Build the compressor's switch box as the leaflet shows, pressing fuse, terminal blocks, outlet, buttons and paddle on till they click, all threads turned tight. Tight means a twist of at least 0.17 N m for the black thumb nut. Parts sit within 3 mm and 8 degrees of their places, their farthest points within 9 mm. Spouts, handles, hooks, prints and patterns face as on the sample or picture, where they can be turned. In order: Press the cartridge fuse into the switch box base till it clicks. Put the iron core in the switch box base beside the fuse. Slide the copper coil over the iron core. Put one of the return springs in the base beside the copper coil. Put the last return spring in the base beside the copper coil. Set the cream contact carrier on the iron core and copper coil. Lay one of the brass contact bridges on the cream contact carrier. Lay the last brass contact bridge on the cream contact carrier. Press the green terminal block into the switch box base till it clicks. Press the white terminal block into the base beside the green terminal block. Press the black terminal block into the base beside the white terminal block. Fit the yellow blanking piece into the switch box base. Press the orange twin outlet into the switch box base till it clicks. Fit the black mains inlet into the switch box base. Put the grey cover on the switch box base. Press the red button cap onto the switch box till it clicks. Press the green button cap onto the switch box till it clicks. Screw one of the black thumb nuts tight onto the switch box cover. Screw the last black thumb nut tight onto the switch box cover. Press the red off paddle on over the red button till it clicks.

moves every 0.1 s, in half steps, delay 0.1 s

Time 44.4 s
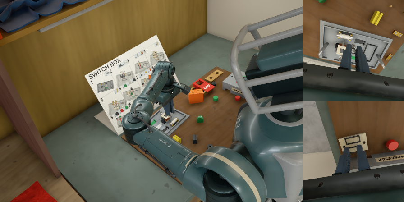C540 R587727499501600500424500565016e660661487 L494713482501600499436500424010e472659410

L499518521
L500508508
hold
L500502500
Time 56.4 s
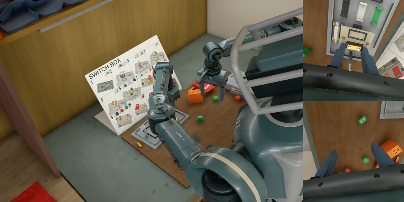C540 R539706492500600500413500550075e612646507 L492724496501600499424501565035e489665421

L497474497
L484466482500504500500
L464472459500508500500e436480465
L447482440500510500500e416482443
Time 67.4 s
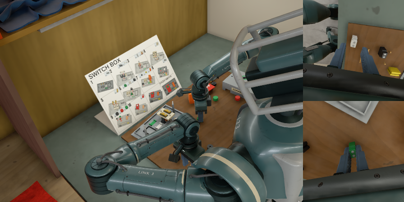C540 R526732488500600501504499600012e594654508 L508722415500600499439501579035e448662371

R460442500500482500500
R442440502500472500500
R429450504500466500500
R418462504500462500500
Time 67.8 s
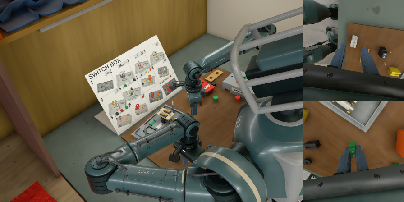C540 R518720488500600501490499599012e588649506 L508723415500600499438501579035e448662371

R415472504500460500500
R415482504500458500500
R414490502500458500500
R414498502501458501500
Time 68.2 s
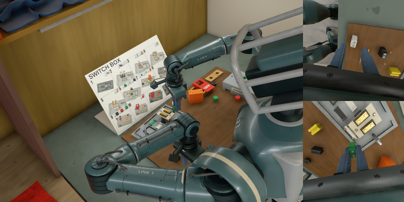C540 R499713489501600500461500592012e572649500 L508722415500600499438501579035e448662371

R414504505501458501500
R418516504501460501500
R428532502501464501500
R448544505501474501500
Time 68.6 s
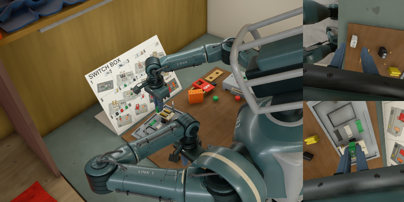C540 R481715490501600500434501575012e555653489 L508722415500600499439501579035e448662371

R473552505501488501500
R492550503501496501500
R499540501
R500524500
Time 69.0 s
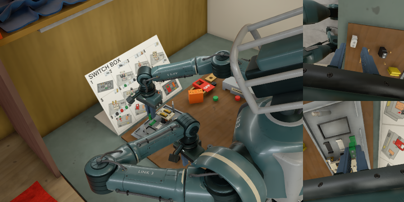C540 R473725490501600500425500566012e547660482 L508722415500600499439501579035e448662371

R500510500
hold
hold
hold
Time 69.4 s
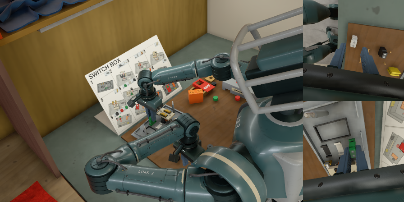C540 R473728490501600501425500566012e547662481 L508722415500600499439501579035e448662371

R500504500 L500512500500502500490
R500510500 L499526501500504500500
R500510500 L499536501
R500506500 L499540499
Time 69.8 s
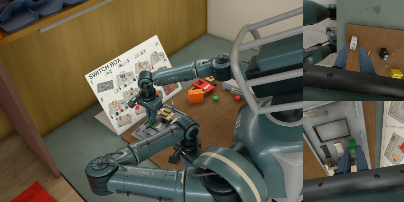C540 R474730490501600501425500566012e547663481 L508726415500600499440501580025e448664371

R503504503 L501534499
R504506504 L500524500
R503510503 L499512501
R500514500
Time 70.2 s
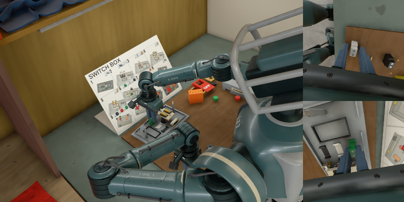C540 R474731490500600500425500566012e547663482 L508733415500600499440501580025e448668371

R500520500
R500528500
R500540500
R500548500
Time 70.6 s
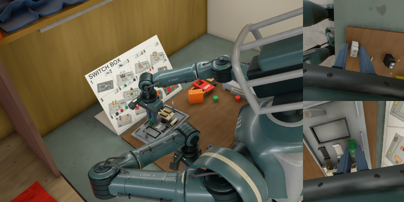C540 R474732490500600501425500566012e547664481 L508733415500600499440500580025e449668370

R501550501
R501548501
R501536501
R500524500499500499500
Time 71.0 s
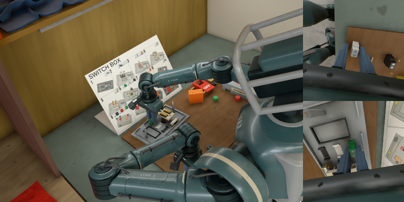C540 R474732490500600501425500566012e546665480 L508733415500600499440500580025e449668370

R500512500
R500504500
R500502500
hold
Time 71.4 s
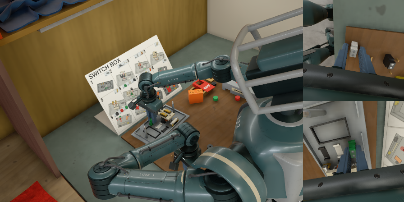C540 R474732490501600500425500566012e547664481 L508733415500600499440501580025e448669370

hold
R500502500500500500540 L500500500500500500483
R500502500500500500540
R500502500500500500540
R500500500500500500540
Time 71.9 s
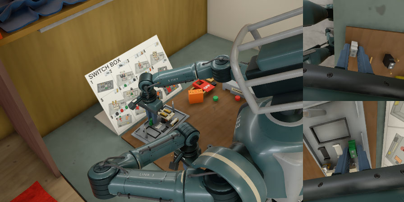C540 R474732490500600501425500566022e547664481 L508733415500600499440501580014e448668370

R500498500500500500540
R500500500499500499536
R500500500
hold
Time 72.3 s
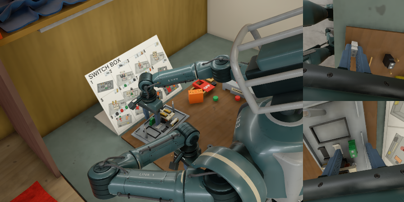C540 R474732490501600500425501566058e547664481 L508733415500600499440501580012e448668370

hold
hold
R500488500 L499490504
R500468500 L496474510
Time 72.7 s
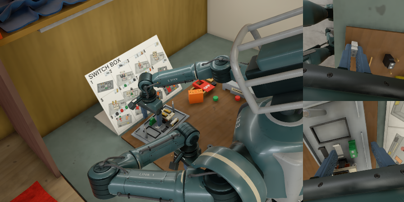C540 R474732490501600500425501566076e547664481 L508733415500600499440501580012e448668370

R503454503 L489460526500498500500
R507452504500496500500 L479454553500496500500
R523458514500490500500 L470458574500494500500
R546468528500482500500 L463468587500492500500
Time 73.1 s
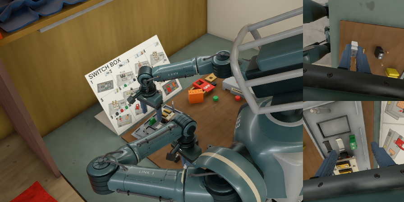C540 R474723491501600500424501565076e548659483 L505725421500600499439501579012e449664373

R561476540500474500500 L462478591500492500500
R571482547500468500500e574476556 L462484591501492501500
R577484550500466500500 L462490591501492501500
R580488550499464499500 L463494592501492501500
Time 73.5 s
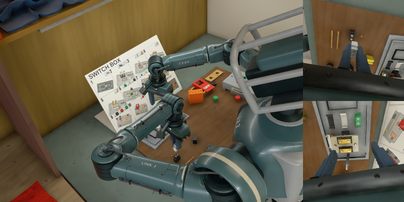C540 R487717499500600501413500550076e561654494 L497719441501600499434501575012e452661382

R580492550499464499500 L463500592500492500500
R580494550499466499500 L460506592500492500500e533500558
R578496551500466500500 L462512591501492501500e536502555
R577496550500466500500 L463516590503492503500e542504557
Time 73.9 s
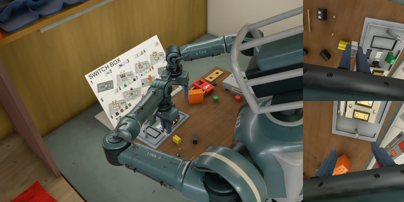C540 R505715510500600500403500525076e579652504 L489719462502600498429503571012e458661394

R571498544499470499500 L467524580501492501500
R560500539499474499500 L471528567501494501500
R546504531500480500500 L481532545501496501500
R533506521501486499500e527496504 L488530524
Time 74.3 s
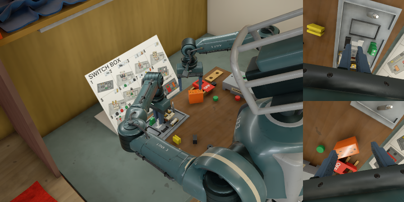C540 R520714520500600500400500501076e594653508 L481723479502600499426502567012e468664406

R520506511501492499500 L493524510
R507502504500496500500
hold
L500500500
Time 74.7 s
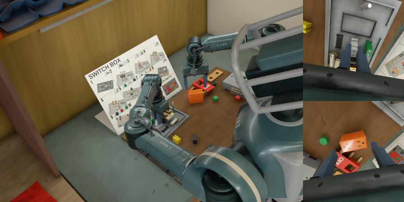C540 R525715523500600500400500494076e598652508 L480728483501600499425501566012e471666409

hold
L500504500
L500508500
L499510499
L499508499
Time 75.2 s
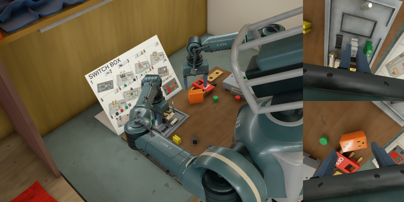C540 R525715523500600500400500494076e598652508 L480729483501600499425501566012e471666409

L501506501
L504506504
L504508504
L500514500
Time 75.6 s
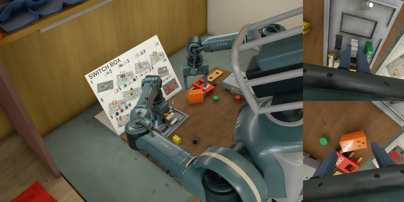C540 R525715523500600500400500494076e598652508 L480730483501600499425501566012e471667409

L501516499
L500524500
L500536500
L500546500
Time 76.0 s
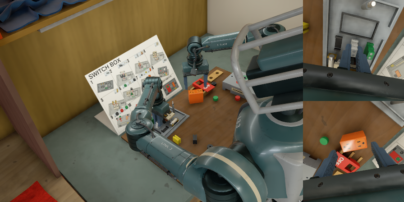C540 R525715523500600500400500494076e598652508 L480731483501600500425501566012e472668409

L500550500
hold
L500544500
L500532500
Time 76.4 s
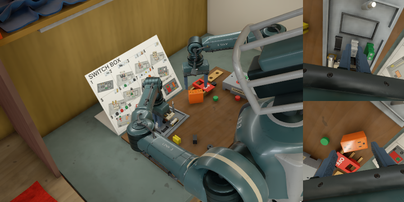C540 R526715522500600501400500494076e598652508 L480731483501600500425501566012e472668409

L500520500
L500508500
L500504500
L500502500500500500500
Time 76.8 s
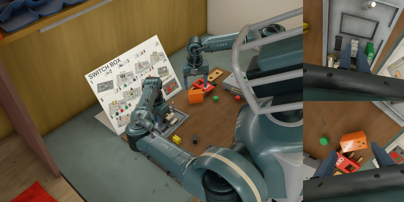C540 R525715523500600500400500494076e598652508 L480731483501600500425501566012e471668409

hold
hold
L500502500500500500512
hold
L500502500
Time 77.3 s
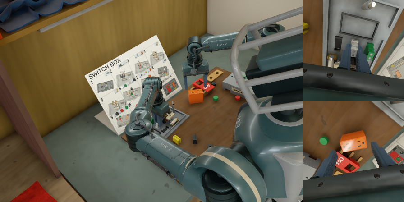C540 R525715523500600500400500494076e598652508 L480731483501600500425501566016e471668409

hold
L500496500
L500480500
L500462500
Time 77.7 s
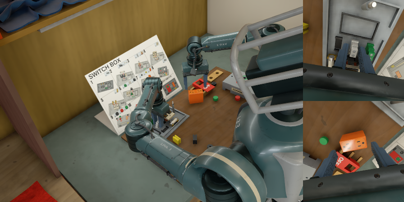C540 R525715523500600500400500494076e598652508 L480731483501600500425501566024e471667409

L501458496
L504462487
L512476467500502500500e473480473
L521486445e460486458
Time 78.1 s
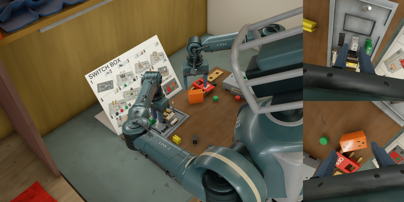C540 R525715523500600500400500494076e598652508 L481722481501600500425501566024e467663405

L527494423499504499500e453492445
L530496412499504499500
L533496409500504500500
L536498409500506500500
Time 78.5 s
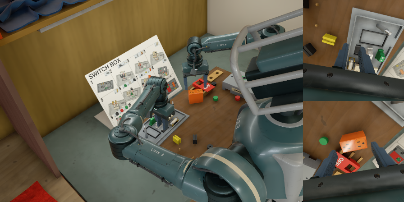C540 R525715523500600500400500494076e598653508 L486721466501600500427501568024e459662396

L534502410
L531504413499504499500
L527506426499504499500e480496455
L523506439499504499500
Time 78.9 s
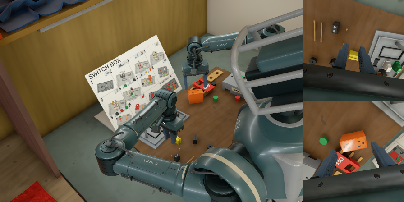C540 R525715523500600500400500494076e598653508 L493721446500600500429500571024e452662383

R500502500 L518506456
L511508472
L504506487
hold
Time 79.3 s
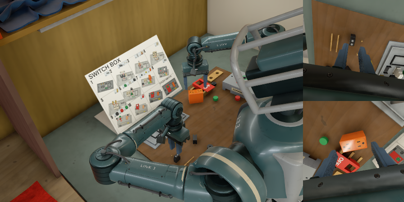C540 R525715523500600500400500494076e598653508 L497722436500600500430500572024e450662377

L500500500
hold
L500502500
L500512500
L500526500500498500500
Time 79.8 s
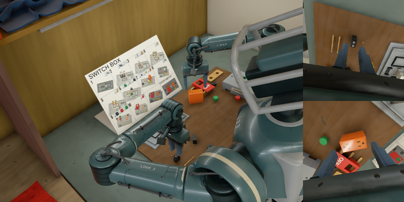C540 R525715523500600500400500494076e598653508 L497723435500600500430501572024e450663377

L500536500
L500540500
L500534500
L500524500
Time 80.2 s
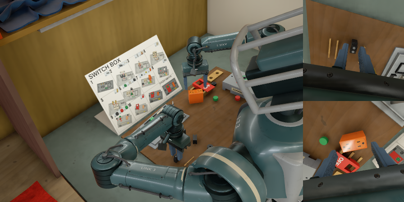C540 R525715523500600500400500494076e598653508 L497731435500600500430501571024e450666377

L501512501
L500504500
hold
hold
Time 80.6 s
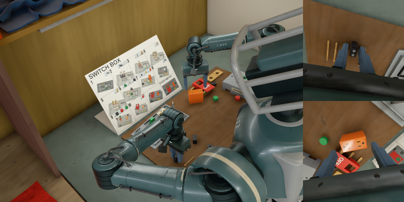C540 R525715523500600500400500494076e598653508 L497733435500600500430501571024e450668378

L500500500500500500483
hold
hold
hold
L500498503
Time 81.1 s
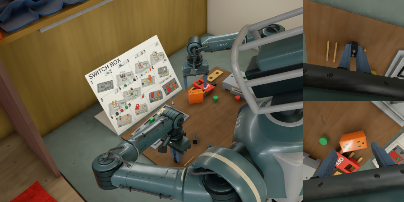C540 R525715523500600500400500494076e598653508 L497733435500600500430501571013e450668377

L499484510
L495468523500498500500
L486462548500496500500
L481466574500496500500
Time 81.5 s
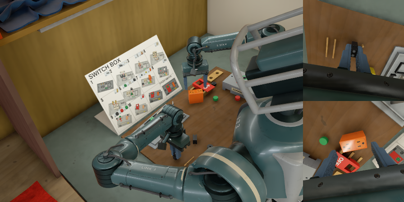C540 R525715523500600500400500494076e598653508 L497729438501600500429501571012e451666379

L478476588500496500500
L474484595500496500500e530488560
L474494595501496501500e536492563
L477502592501496501500e540500562
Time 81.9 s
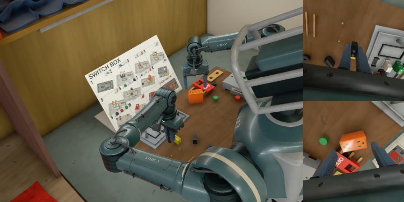C540 R525715523500600500400500494076e598652508 L492724456501600499427502568012e456664391

L480510578501496501500e537504550
L482516564
L489520543501498501500
L493520524
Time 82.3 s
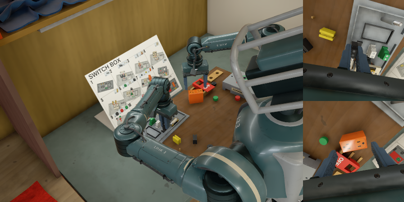C540 R525715523500600500400500494076e598652508 L487726475501600499425501566012e466665404

L496512510
hold
hold
L499506499
